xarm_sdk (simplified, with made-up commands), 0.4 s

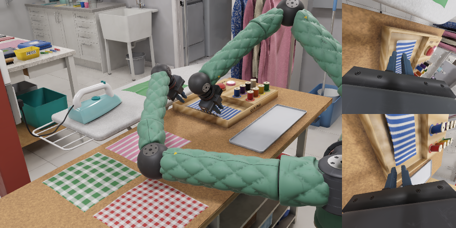R 667 -129 73, -6 -64 -77, -7 -76 64, 14. L 878 -149 72, -6 -64 -77, -7 -76 64, 14. Base. Camera -46 1071 706, 58 -70 -42, -79 -61 -5
right.set_servo_cartesian([667.2, -128.9, 73.0, 140.0, 0.0, -5.1])
right.set_gripper_position(109)
left.set_servo_cartesian([878.1, -148.8, 72.2, 140.1, -0.1, -5.3])
left.set_gripper_position(109)
base.move(0.0, 0.0, 0.0)

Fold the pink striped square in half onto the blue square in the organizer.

right.set_servo_cartesian([667.9, -118.4, 87.3, 139.9, -0.1, -5.1])
left.set_servo_cartesian([879.4, -137.9, 87.0, 140.1, -0.3, -5.3])
base.move(0.2, 0.2, 0.0)
